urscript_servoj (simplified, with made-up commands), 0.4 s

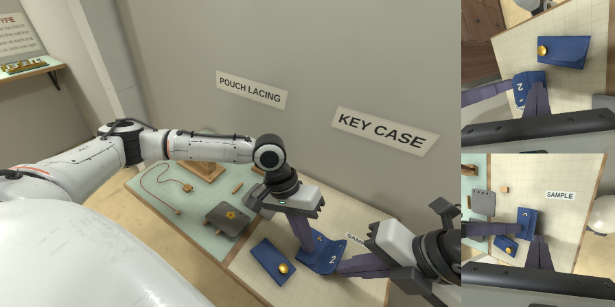R joints 107 32 -125 111 -76 40 -111, 408 -44 43, 1 39 -92, -1 -92 -39, 0. L joints 60 41 -74 106 84 -65 57, 421 36 23, -1 -53 -85, 2 85 -53, 0. Torso joints 355. Base. Camera 136 50 509, 59 45 -67, 60 -80 0
right: servoj([1.8592, 0.5581, -2.1754, 1.9412, -1.3301, 0.6937, -1.9441])
right: rq_move(254)
left: servoj([1.0450, 0.7109, -1.2859, 1.8566, 1.4663, -1.1263, 0.9982])
left: rq_move(255)
set_torso([0.355])
set_base([0.000, 0.000, 0.0000])

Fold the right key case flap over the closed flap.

right: servoj([1.8170, 0.5449, -2.1347, 1.9273, -1.3255, 0.6409, -1.9448])
right: rq_move(245)
left: servoj([1.0437, 0.7096, -1.2881, 1.8538, 1.4632, -1.1259, 0.9981])
left: rq_move(245)
set_base([0.000, 0.000, -0.0001])
